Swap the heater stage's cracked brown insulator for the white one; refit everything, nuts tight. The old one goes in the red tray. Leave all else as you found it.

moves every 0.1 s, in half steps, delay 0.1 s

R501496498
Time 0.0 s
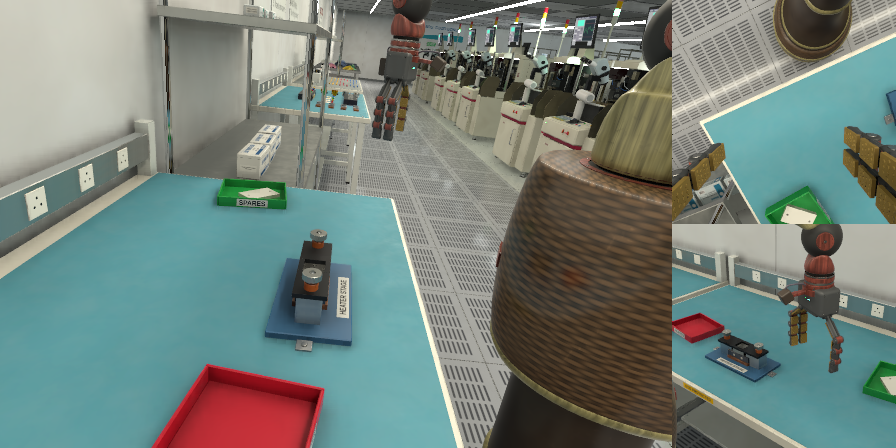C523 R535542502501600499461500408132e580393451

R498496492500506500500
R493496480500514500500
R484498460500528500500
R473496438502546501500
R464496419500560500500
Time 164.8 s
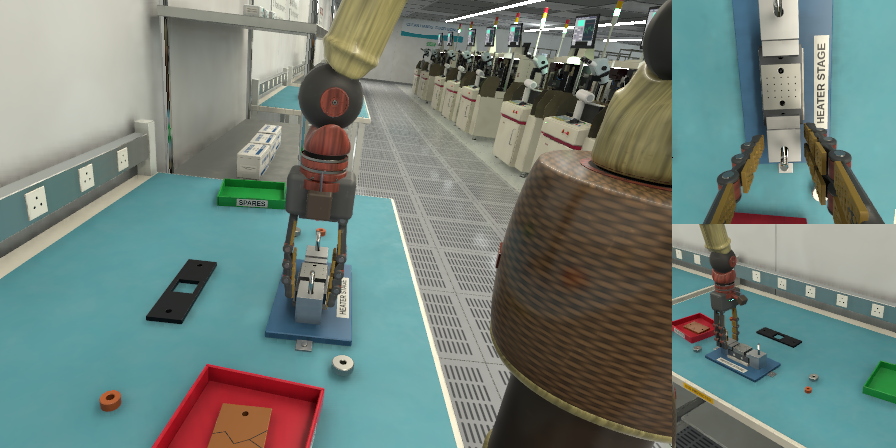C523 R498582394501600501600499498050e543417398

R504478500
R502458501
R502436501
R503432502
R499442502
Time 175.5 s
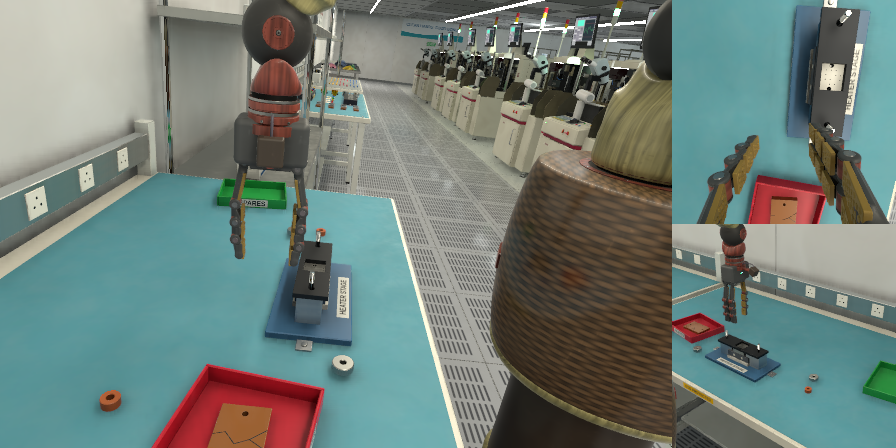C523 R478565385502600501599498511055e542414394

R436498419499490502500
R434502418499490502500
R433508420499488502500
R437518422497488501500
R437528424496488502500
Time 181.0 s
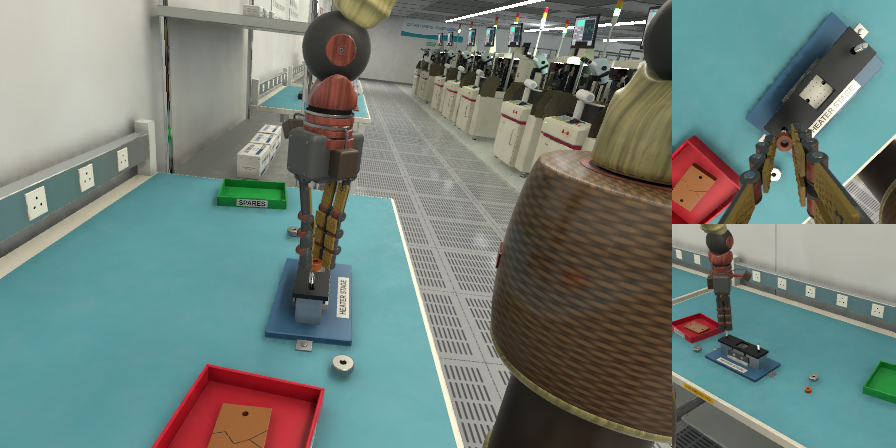C523 R499567392501600500575499566019e551407398

R502502501
R502506501
R502508501
R502508501
R503506499
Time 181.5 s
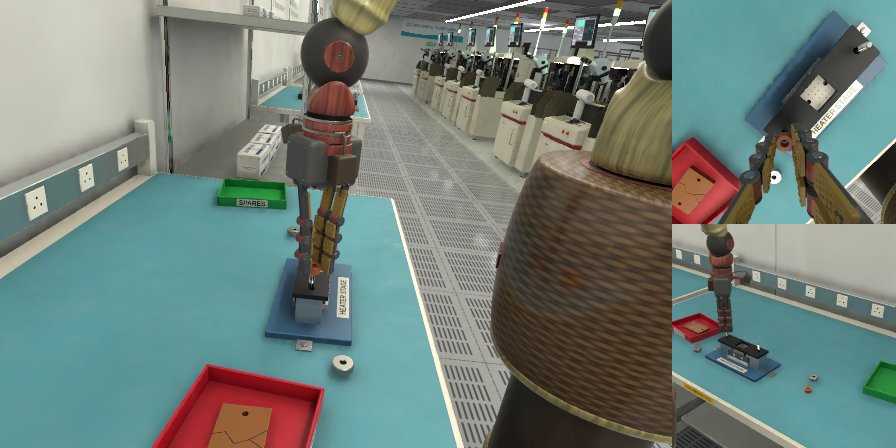C523 R498570391501600500575499566019e550409398

R504506500
R504508500
R503508502
R502508501
R503508499
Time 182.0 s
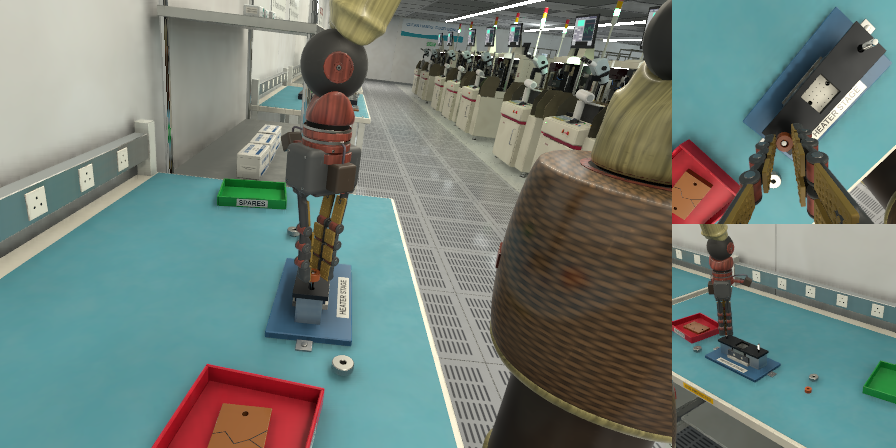C523 R498573392501600500575499566019e548411398

R503508499
R504508500
R504508500
R504508500
R504506500
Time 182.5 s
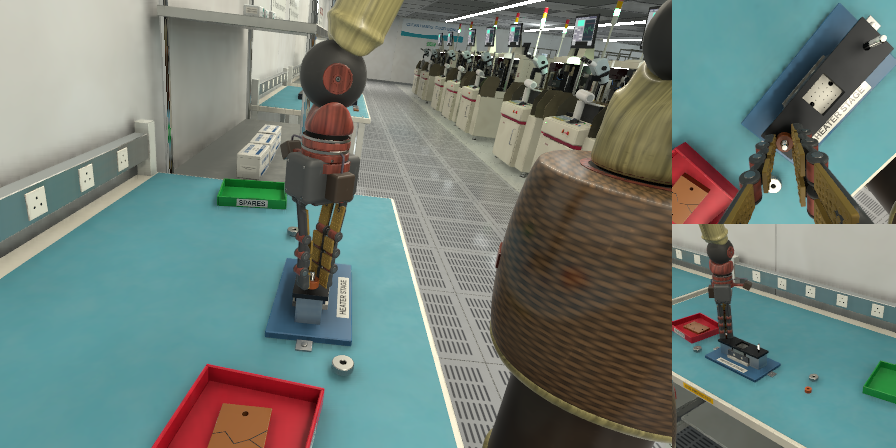C523 R498575391500600501575499566019e546413397

R504504500
hold
hold
R502496501
hold
hold
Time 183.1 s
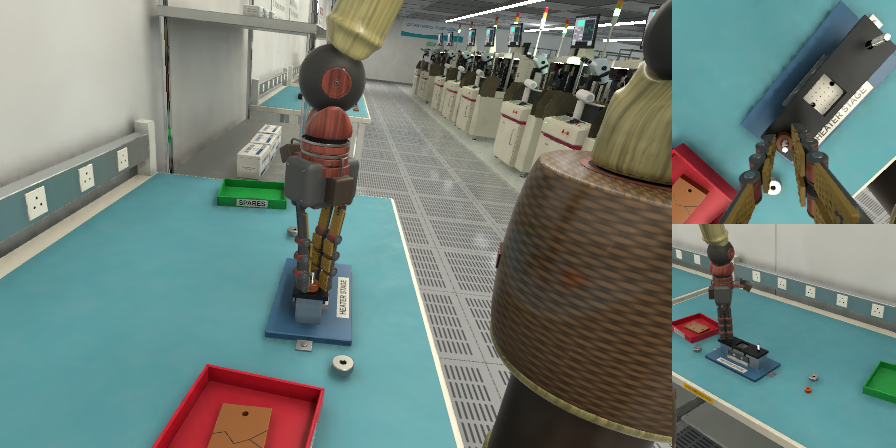C523 R498576391501600500575499566019e546413397

hold
R503496502500500500513
hold
hold
hold
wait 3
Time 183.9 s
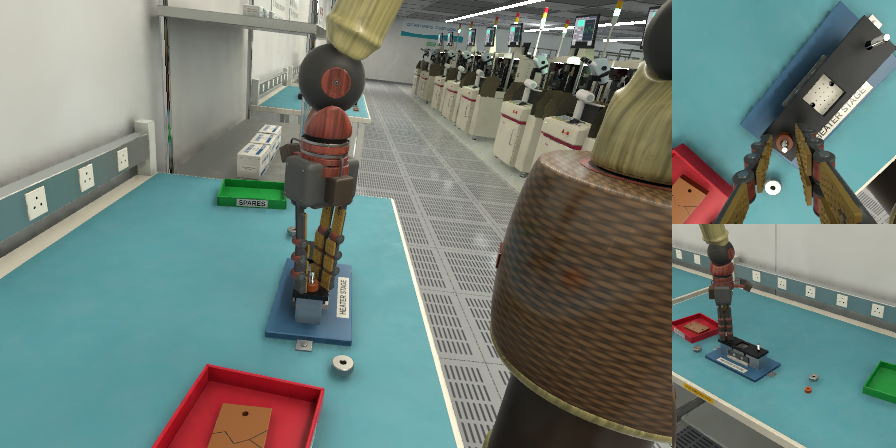C523 R498576392501600500575499566032e546413398

hold
R503492499
R503482499
R504470500
R504458500
R507454492499496502500
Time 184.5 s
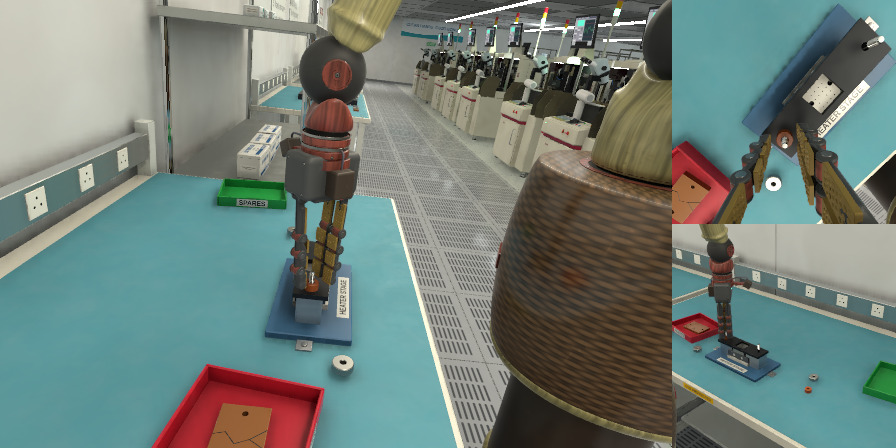C523 R499572391501600501575499566032e549409398

R519464472500490500500
R533480447500484500510
R541492425500480500500
R548508417500476500500
R545536427500474500500
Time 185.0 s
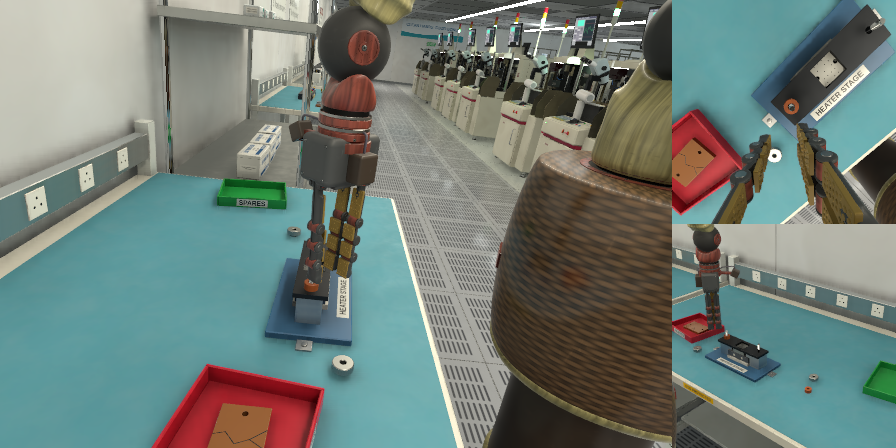C523 R506566378500600501566499575033e556405389

R534562446498474499500
R523578469498476499500
R510574487497480501500
R506554497497486501500
R504530500499492502500
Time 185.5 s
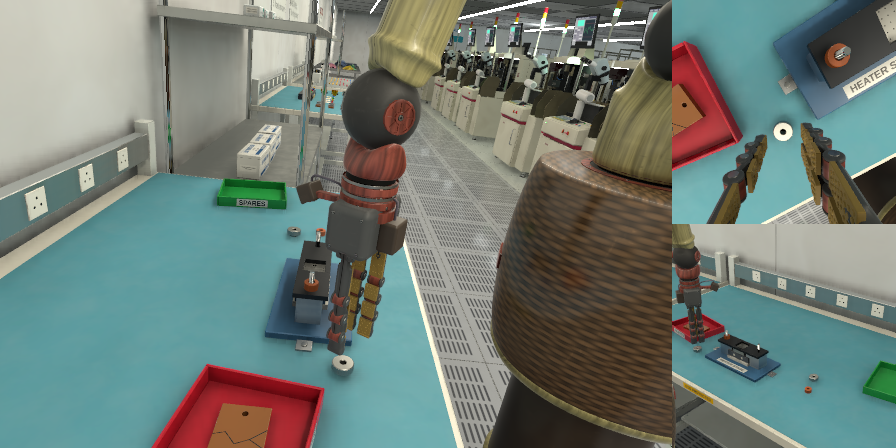C523 R512584367500600501548499588042e548418381

hold
hold
R502496501
hold
hold
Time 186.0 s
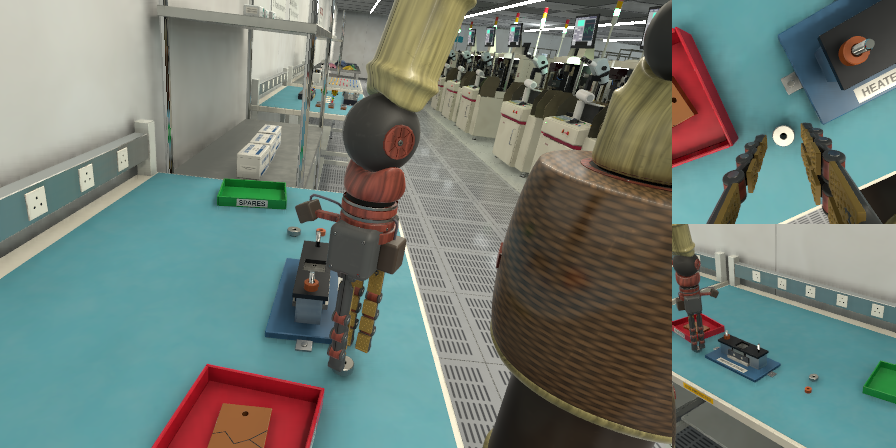C523 R512586367500600501546499589042e548419380

R501504503
R501512503
R501516503
R502518501500500500481
R503516502
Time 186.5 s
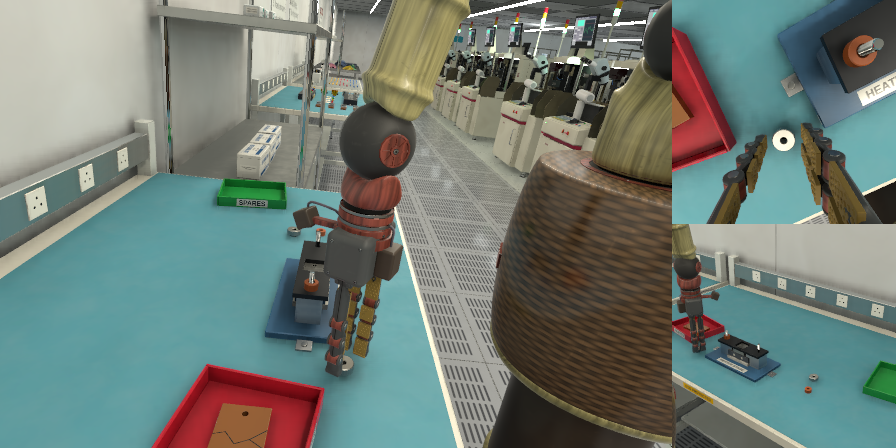C523 R511590367500600501546499589042e545422380

R502508501
R502502501
hold
hold
hold
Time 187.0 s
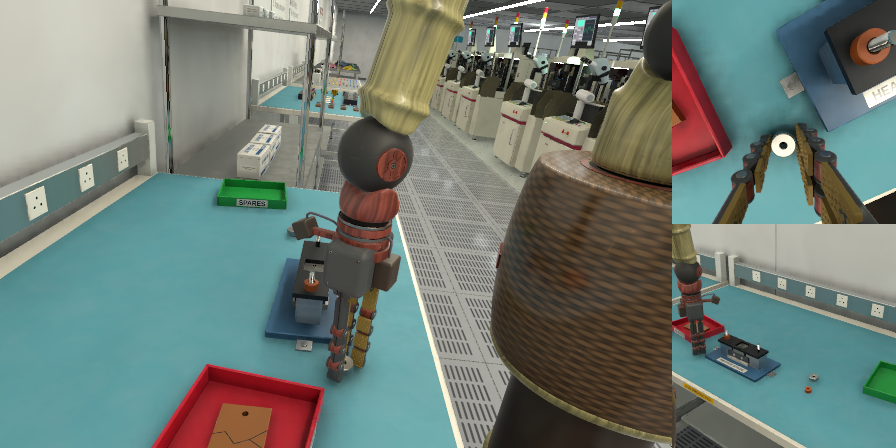C523 R512592368500600501546499589028e544424379

hold
R502496501500500500493
R502496501500500500504
hold
hold
R503482499500498500500
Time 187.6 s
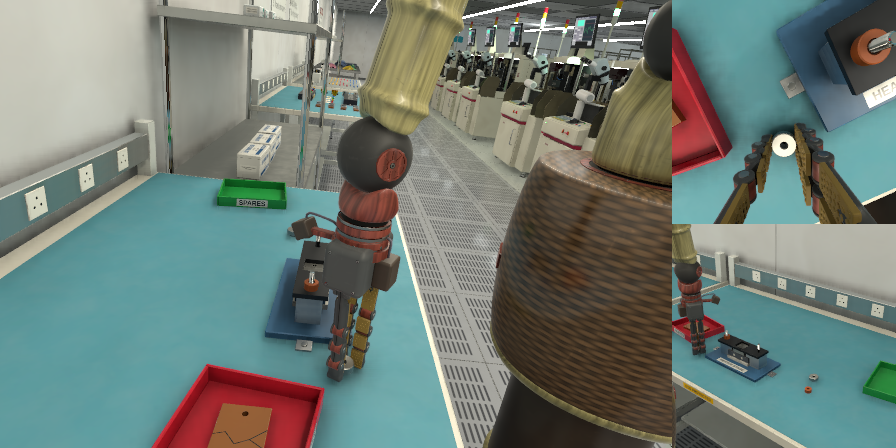C523 R512592368500600501546499589027e544424379

R502466501500496500500
R500440504500490500500
R499418509500484500500
R493404519500478500500
R485402533501476498500
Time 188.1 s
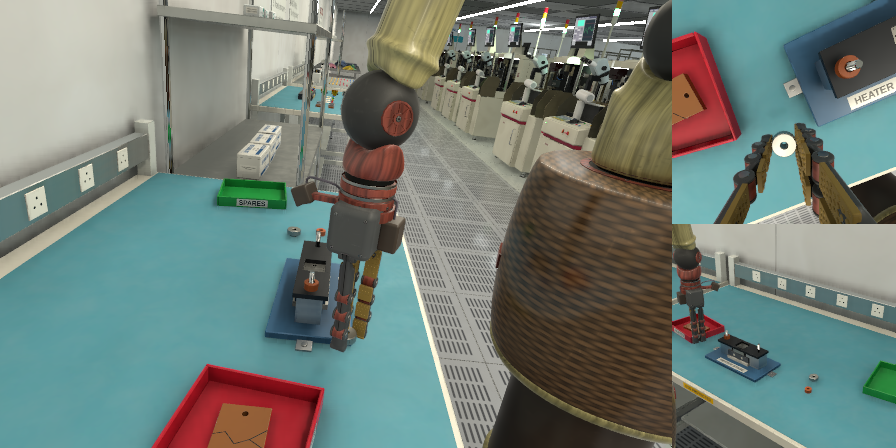C523 R510575369499600501535500594027e553411384

R474424557501476498500
R460452576501476498500
R456482583501478498500
R460498576502480501500
R475510555502486501500
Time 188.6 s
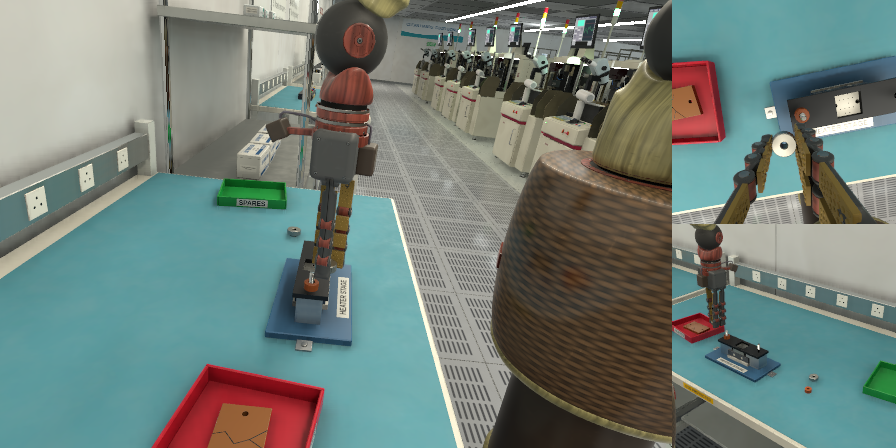C523 R500565388501600500514500599027e553405396

R487510530502492501500
R497506512502496501500
hold
hold
hold
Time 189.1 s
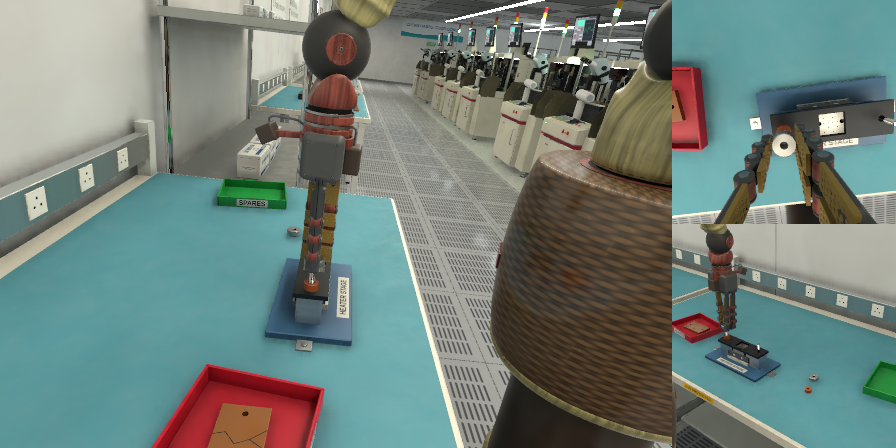C523 R499567392500600501510499599027e551407398

R501500503
R502504501
R502506501
R502506501
R504506500
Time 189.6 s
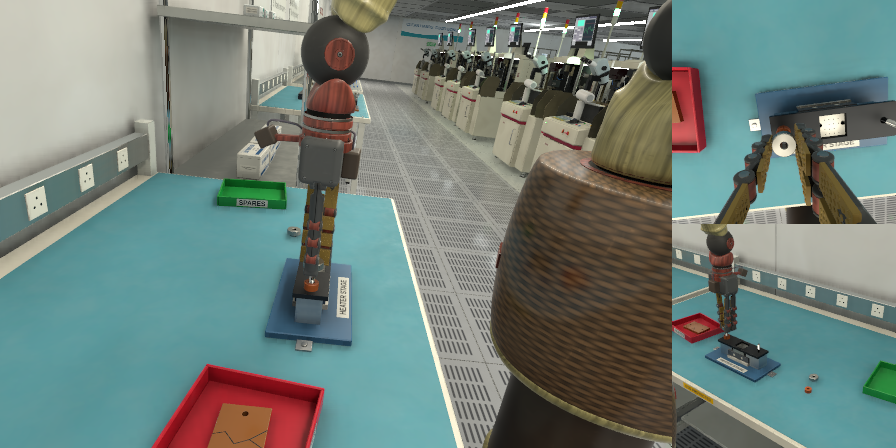C523 R498569392501600501510499599027e550408398

R504508500
R503508502
R503506502
R502506501
R503504499
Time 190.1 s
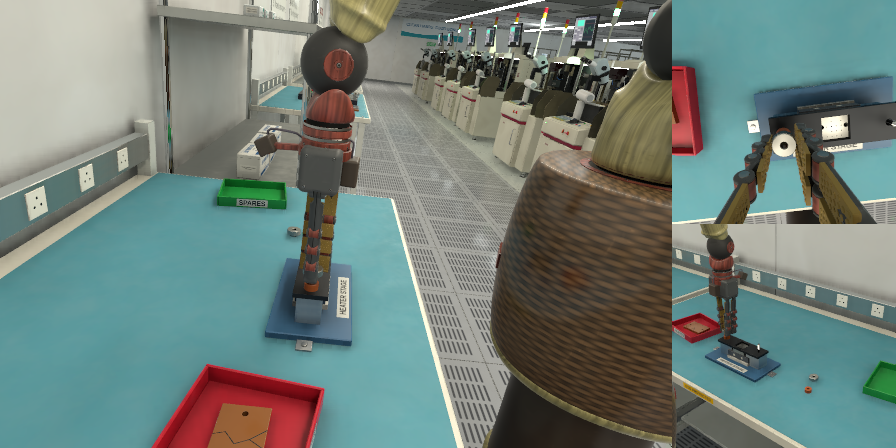C523 R498572392501600501511499599027e548410398

R502500501
R502496501
hold
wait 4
R502498501499546502490
R502498501499592502500
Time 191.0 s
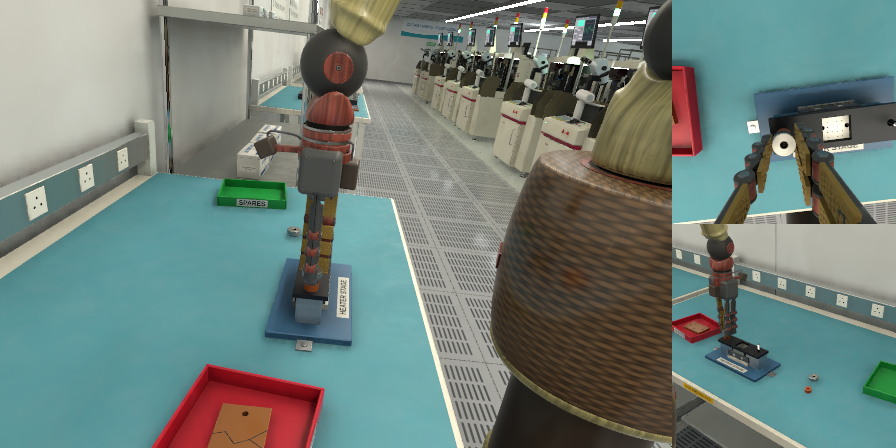C523 R498572392501600501515499599027e548410398

R502498501499608502500
R502498501499608502500
R502498501499608502500
R501498503499610502500
R501498503499610502500
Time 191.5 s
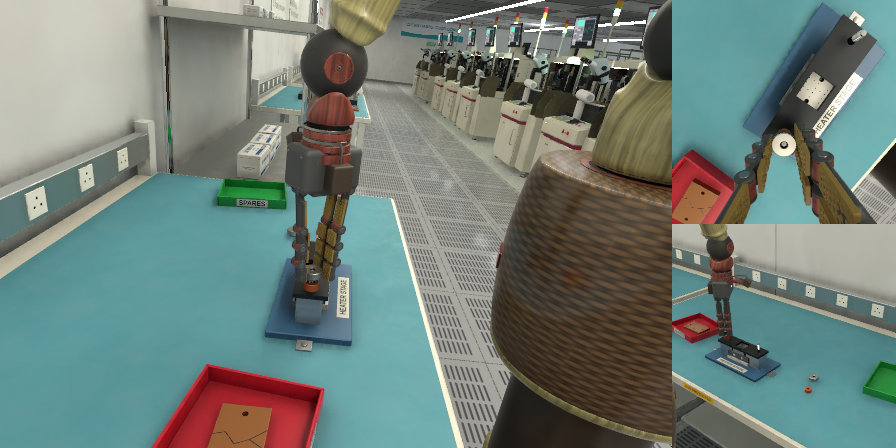C523 R498572392501600501592499540026e548410398

R501498503499604502500
R501498503501578503500
R501498503501552503500
R501498503501540503500
R501498503501536503500
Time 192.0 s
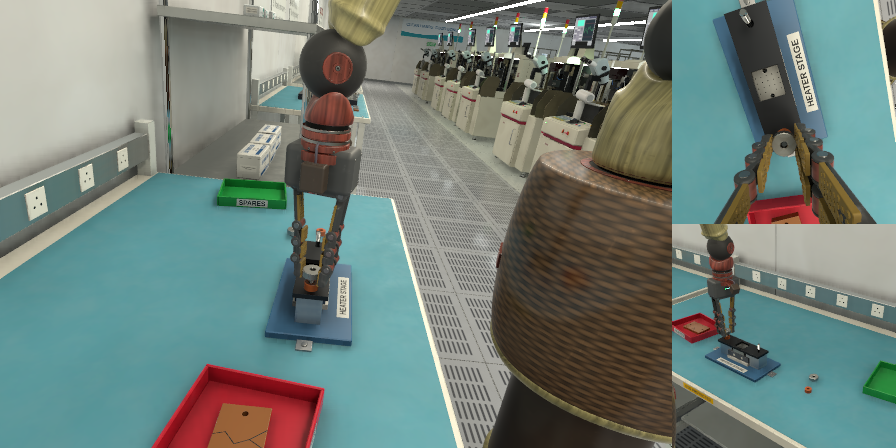C523 R498572392501600501594499466026e548410398

R501498503502536501500
R502498504502540501500
R502498504501566503500
R502498504501594503500
R502498504501606503500
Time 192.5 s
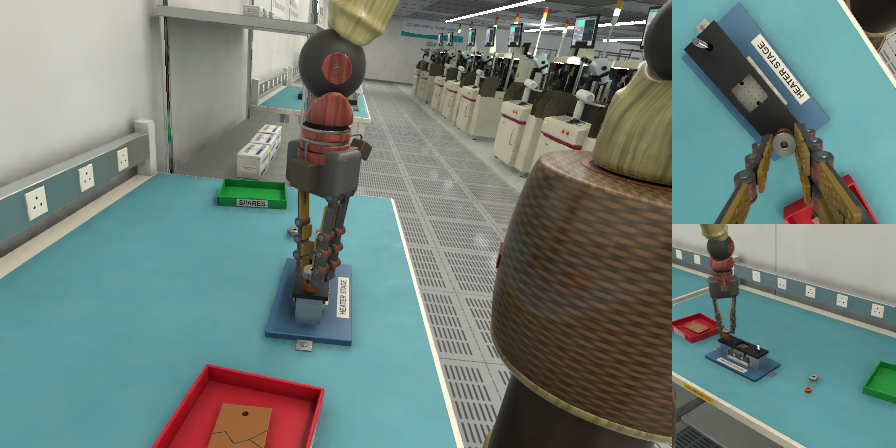C523 R498572392501600501566500425026e548411398

R502498504502604501500
R502498504500580500500
R502498504500552500500
R502498504502538501500
R502498504502536501500
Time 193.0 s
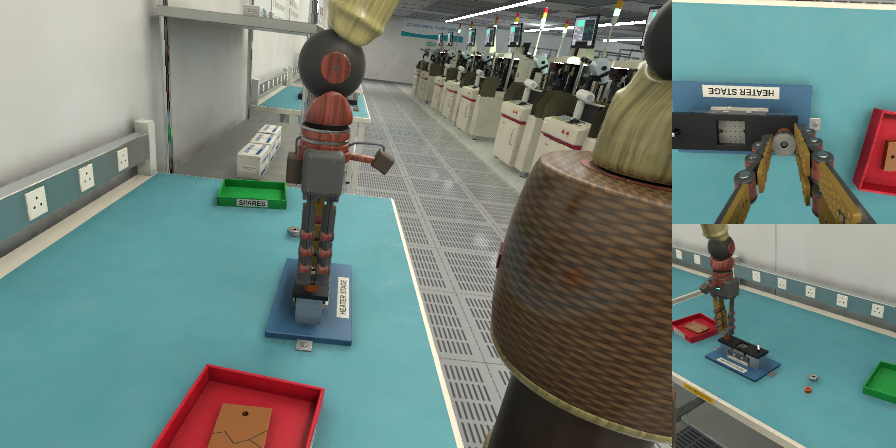C523 R498572392502600500498500400026e548411398

R502498504502536501500
R504498505502542501500
R504498505502566501500
R505498503500594500500
R505498503500606500500
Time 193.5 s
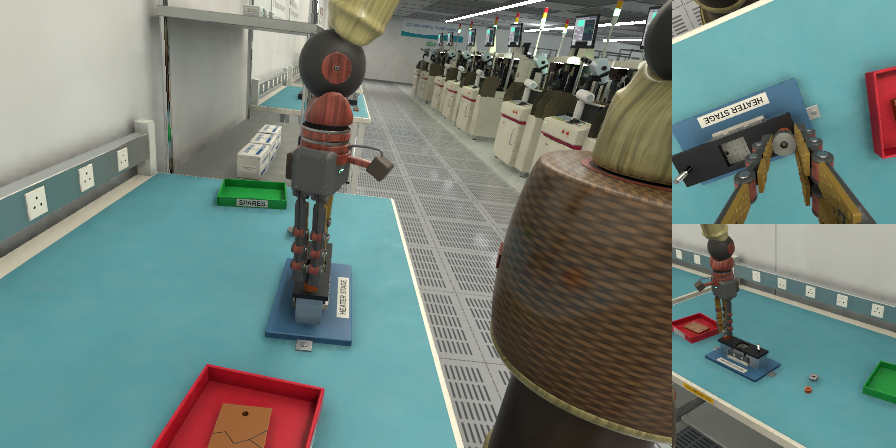C523 R498572392501600500450501413026e548411398

R505498503502610501500
R505498503502610501500
R504498500500610500500
R504498500499610502500
R504498500499610502500
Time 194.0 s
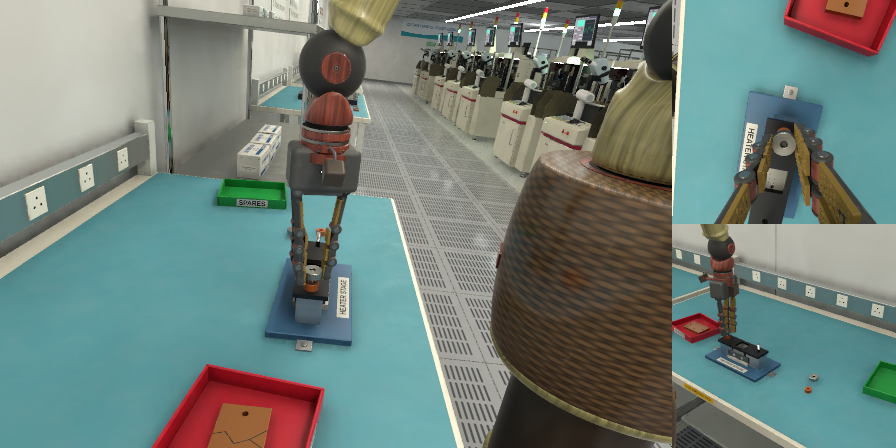C523 R498572392501600500400501499026e548411398

R504498500500610500500
R504498500502608501500
R503498499502608501500
R502500501500600500511
R502500501500556500500
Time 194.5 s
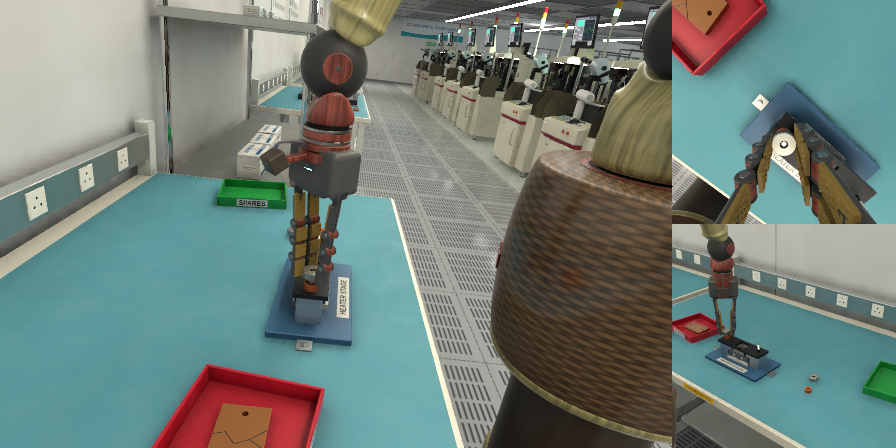C523 R498572392501600500447500585026e548411398

R502498501502502501500
R502498501502448501500
R502498501500410500500
R502498501500394500500
R503496502500392500500
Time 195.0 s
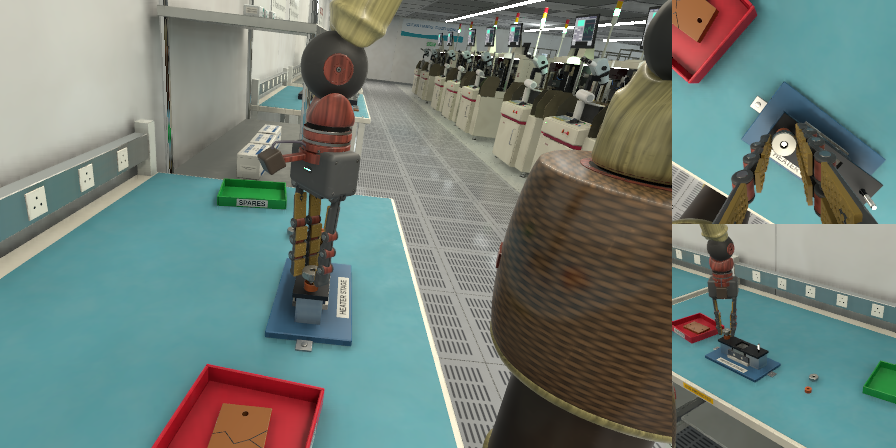C523 R498572392501600500423500564037e548411398

R506496501500392500500
R503496502500392500500
R503496502500392500500
R502496501500392500500
R502496501501392498500
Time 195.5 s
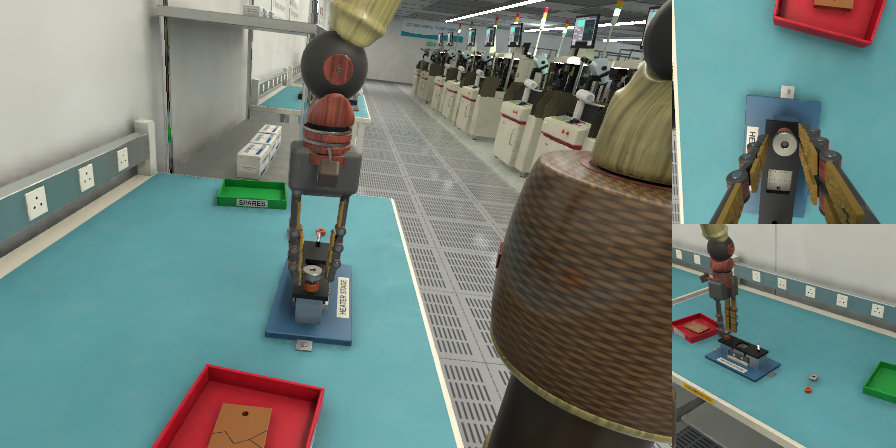C523 R499572392501600500405501468037e548411398

R502496501501392498500
R502496501500392500500
R503498502500392500500
R502496504500392500500
R501496503500392500500
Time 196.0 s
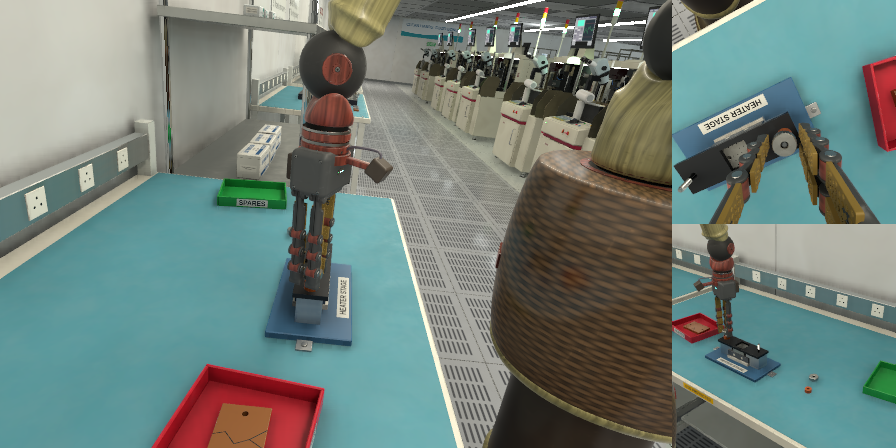C523 R498572392501600501479501402037e548411398

R502496501500392500500
R503496499500392500500
R500496500500394500500
R500496500500394500500
R502496501500392500500
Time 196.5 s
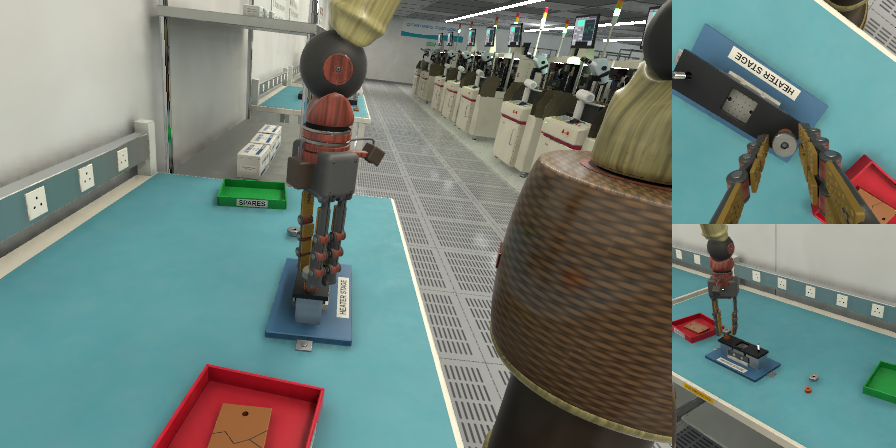C523 R498572392501600501572500430037e548411398

R502496501500392500500
R502496501502392501500
R503496499502392501500
R503496499500392500500
R504496500500392500500
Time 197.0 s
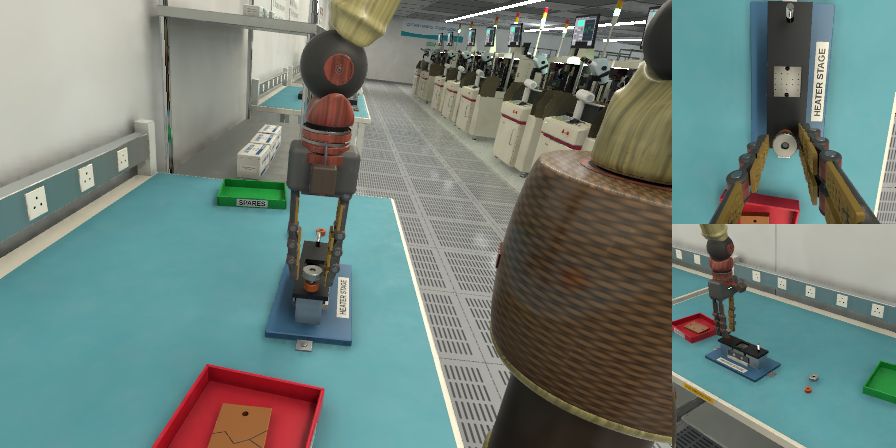C523 R498572392500600501597500526037e548410398

R503498502500392500500
R504496500501392498477
R504496500501392498500
R504496500500400500500
R503498502500438500500
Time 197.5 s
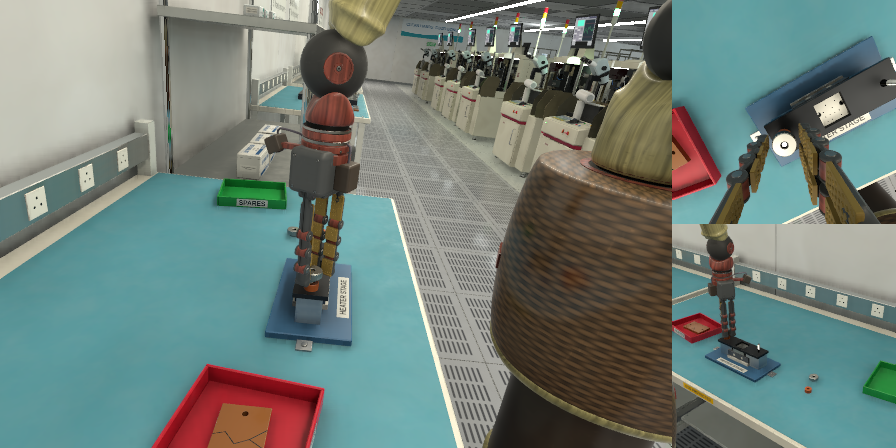C523 R498572392500600501529499596037e548410398

hold
hold
hold
hold
hold
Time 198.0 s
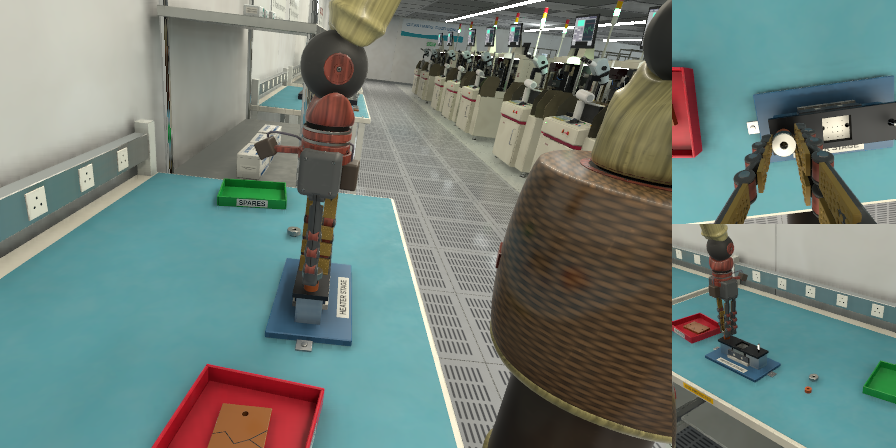C523 R498572392500600501511499599026e548410398

R502496501499546502500
R502496501499592502500
R502496501499608502500
R502496501499608502500
R502496501499608502500
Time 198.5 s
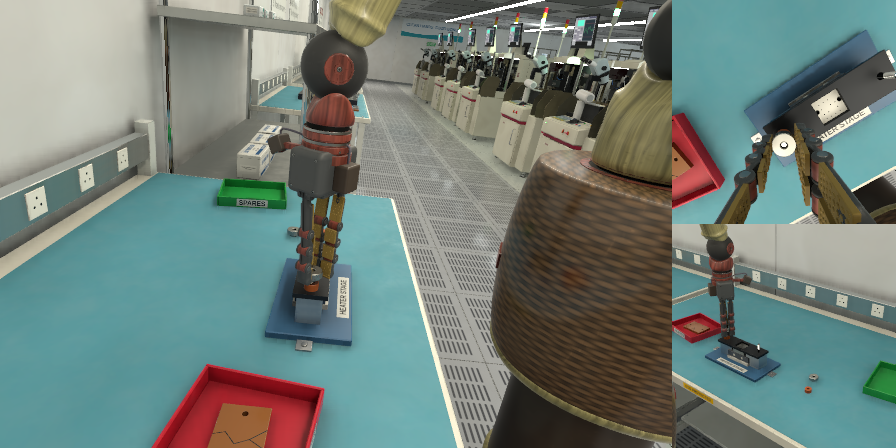C523 R498572392500600501569499572026e548410398

R502496501499610502500
R502496501499610502500
R501496503499608502500
R501496503501608503500
R501496503501610503500
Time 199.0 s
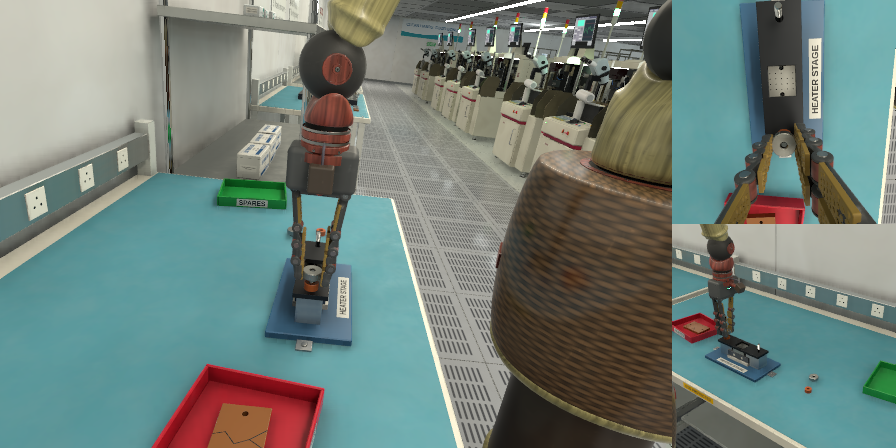C523 R498572392501600501598499478026e548411398

R501496503501610503500
R501496503501610503500
R502496504501608503500
R502496504501608503500
R502496504501610503500
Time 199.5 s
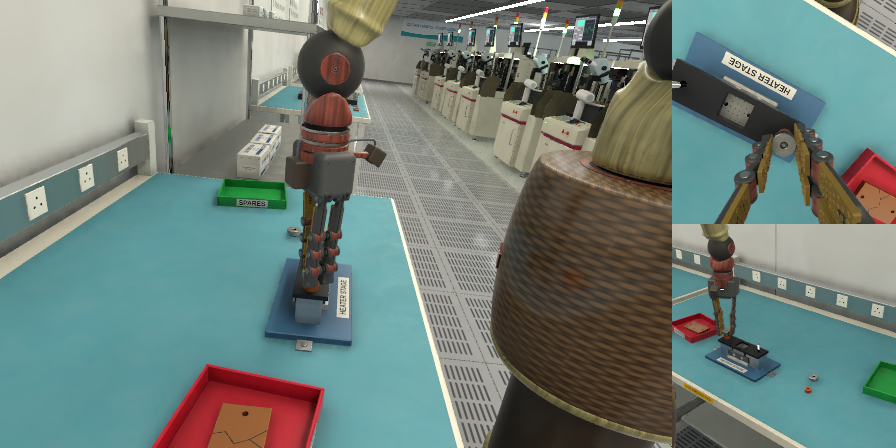C523 R498572392502600500531500405026e548411398

R502496504501610503500
R502496504502610501500
R502496504502608501500
R502496504502608501500
R503496502502610501500
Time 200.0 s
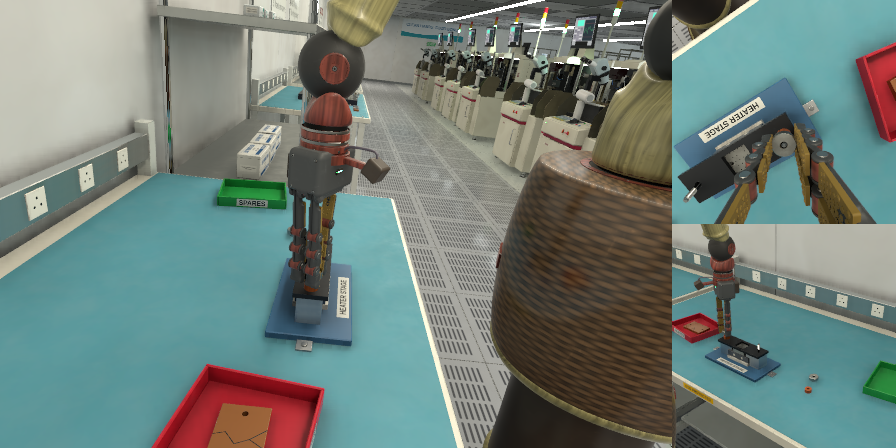C523 R498572392502600499434501425026e548411398

R503496502502610501500
R503496502502608501500
R503496502502608501500
R503496502502610501500
R503496502502610501500
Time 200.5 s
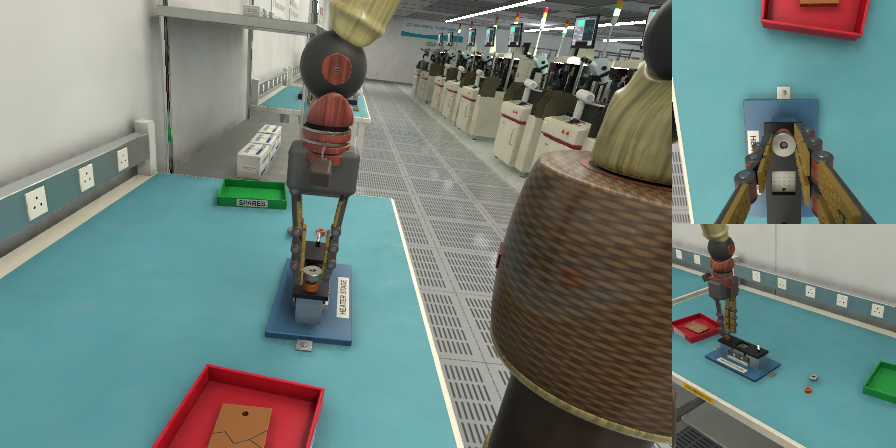C523 R498572392501600500402501519026e548411398

R503496502500608500500
R503496502500608500500
R503496502500600500511
R503496502500556500500
R504496500500502500500
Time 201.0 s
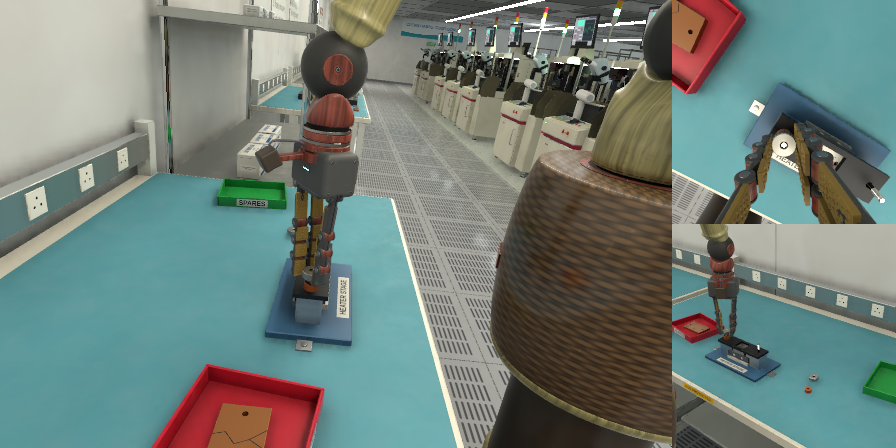C523 R498572392500600500459500591026e548411398

R504496500500448500500
R504496500500410500500
R502496501500396500500
R502498501501392498500
R503498502501392498500
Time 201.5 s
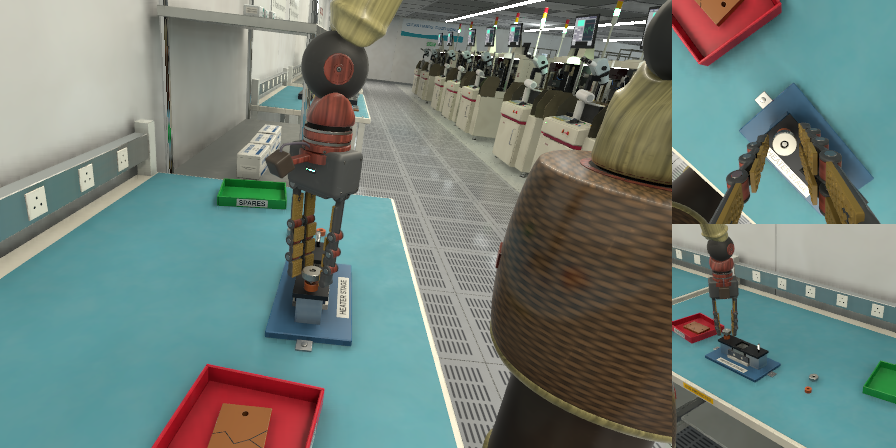C523 R498572392501600500412501547037e548411398

R503496502500392500500
R503496502500392500500
R503496502500392500500
R502496501500394500500
R501496503500394500500
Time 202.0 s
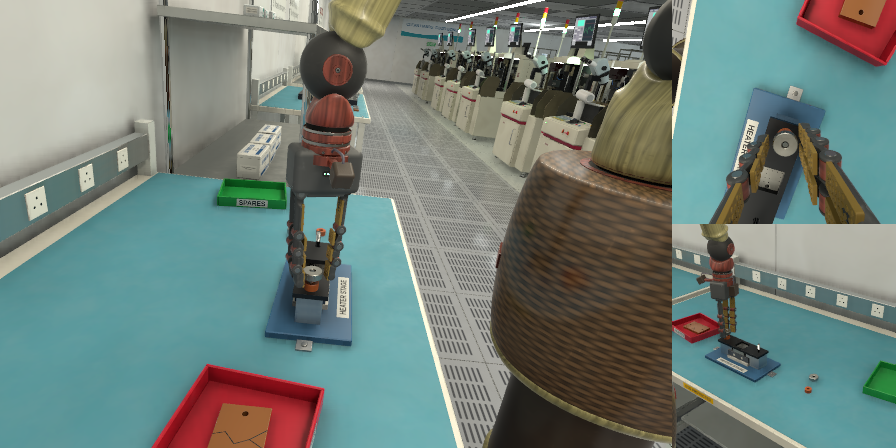C523 R499572392501600501414501449037e548411398

R501496503500392500500
R502496501500392500500
R502496501500392500500
R502498501500392500500
R502498501501392498500
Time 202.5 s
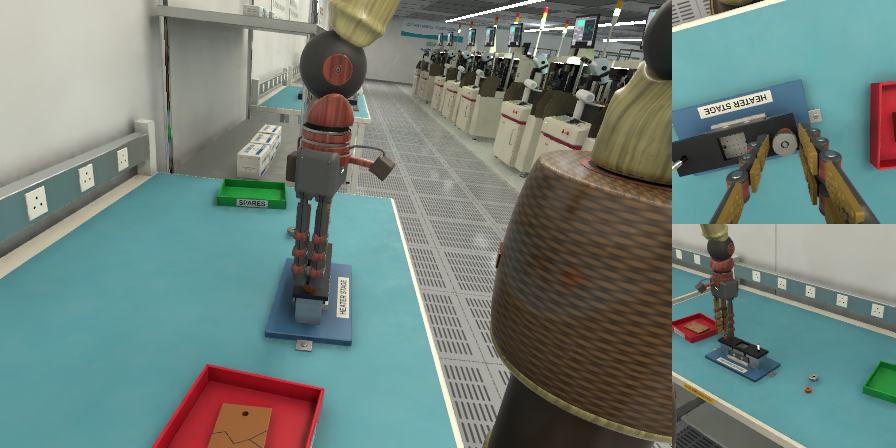C523 R498572392501600501499501400037e548411398

R502496501501392498500
R502496501500394500500
R503496499500394500500
R503496499500392500500
R502496501500392500500
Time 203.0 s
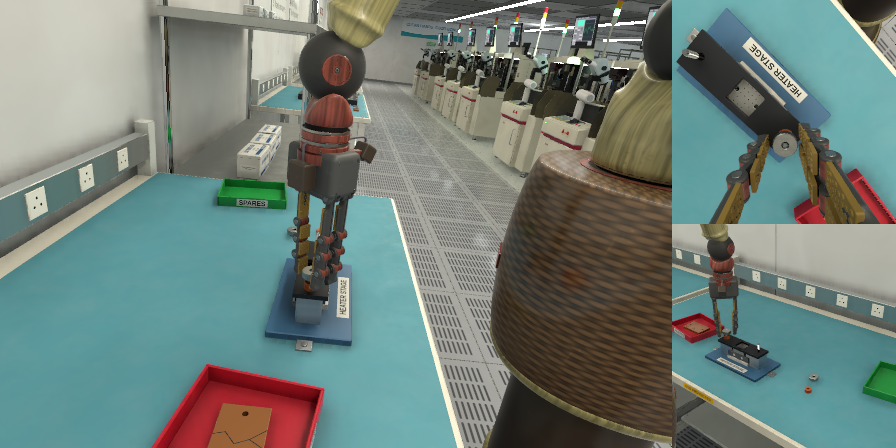C523 R498572392501600501584500446037e548411398

R503498502500392500500
R503498502500392500500
R503496499500394500500
R503496499500394500500
R504498500500392500500
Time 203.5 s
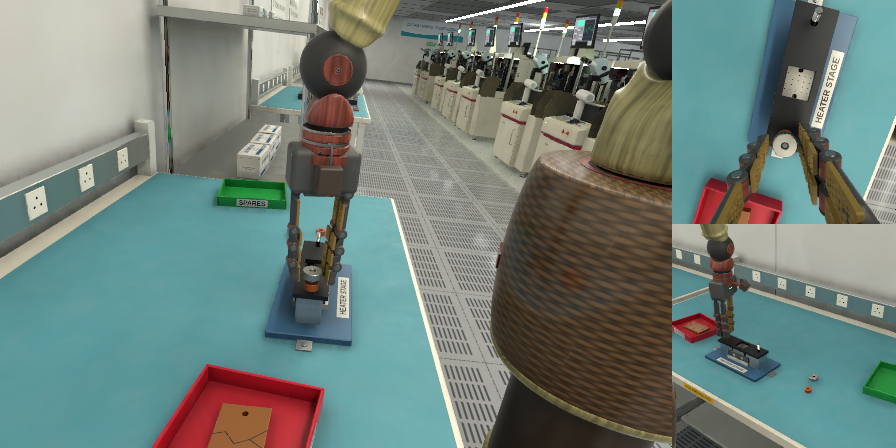C523 R498572392500600501590499544037e547410398

R504498500500392500477
R504496500500392500500
R503496502500400500500
R503496502500438500500
R502496501500478500500
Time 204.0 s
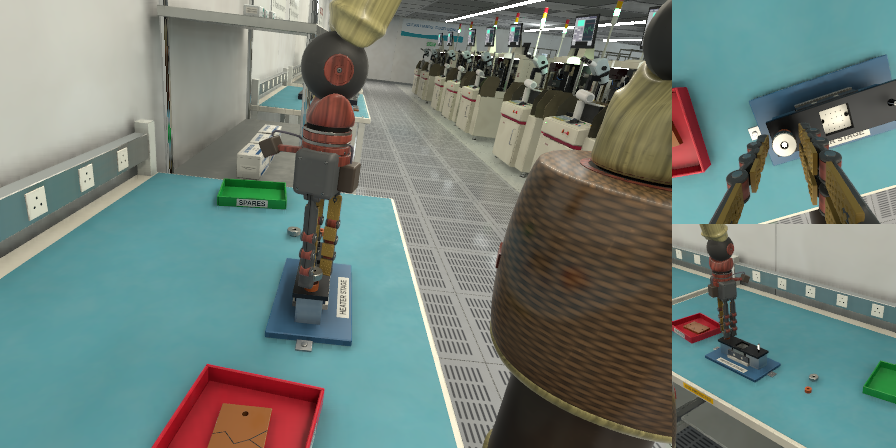C523 R498573392500600500516500599034e547410398

hold
hold
hold
hold
R502496501500546500500
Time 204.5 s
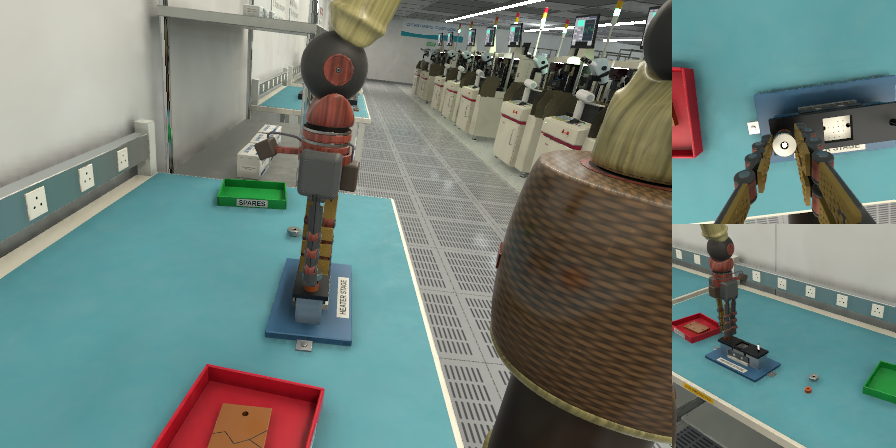C523 R498573392500600500512500599026e547410398

R502496501500592500500
R502496501500608500500
R502496501499610502500
R502496501501610503500
R502496501500610500500
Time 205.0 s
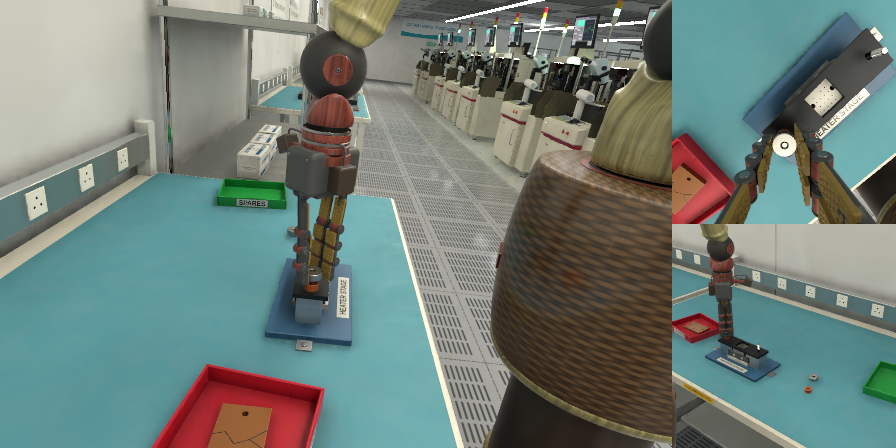C523 R498573392500600501583499556026e547410398

R502496501499610502500
R503496502499610502500
R503496502499608502500
R503496502499608502500
R503496502499610502500
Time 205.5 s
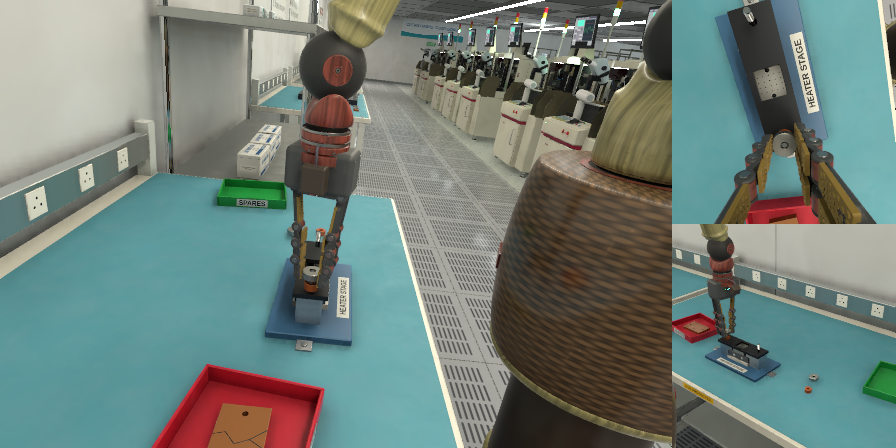C523 R498573392501600501590500457026e547411398

R503496502501610503500
R503496502501610503500
R503496502501610503500
R503496502502608501500
R503496502500608500500
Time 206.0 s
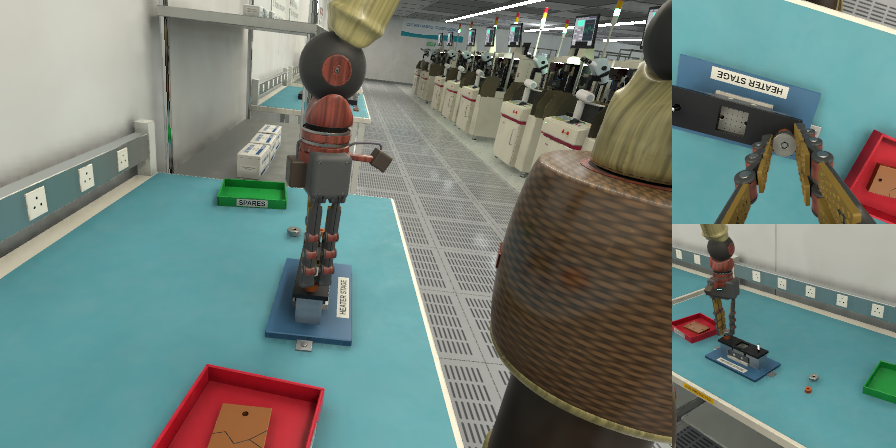C523 R498573392501600501509501400026e547411398

R503496502502610501500
R503496502502604501500
R503496502499578502500
R503496502500552500500
R503496502502538501500
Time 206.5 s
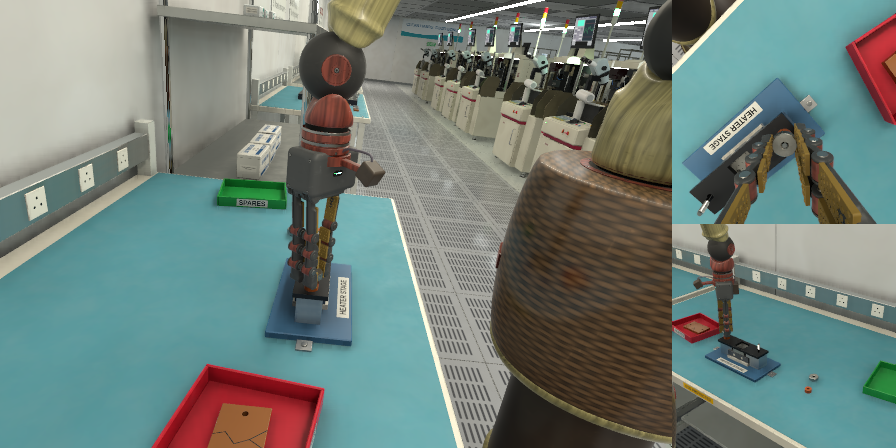C523 R498573392501600500429501430026e548411398

R503496502502536501500
R503496502500536500500
R503496502500540500500
R503496502500566500500
R503496502500594500500
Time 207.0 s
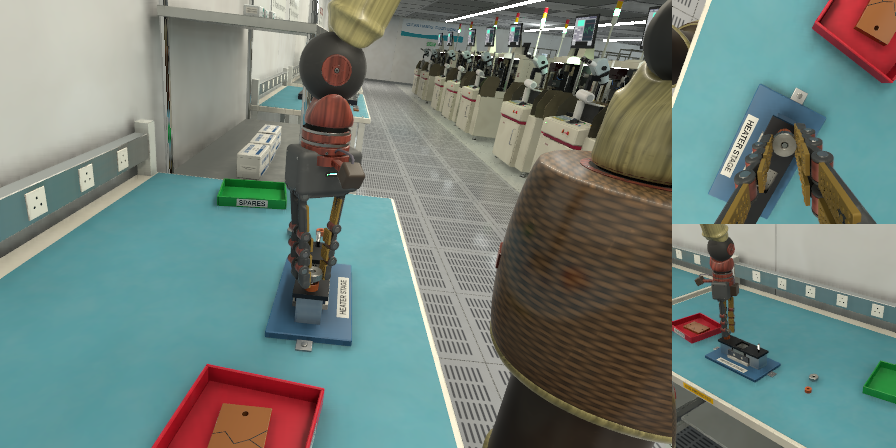C523 R498573392501600500407501462026e548411398

R503496502502606501500
R503496502501608503500
R503496502499610502500
R503496502499610502500
R503496502502608501500
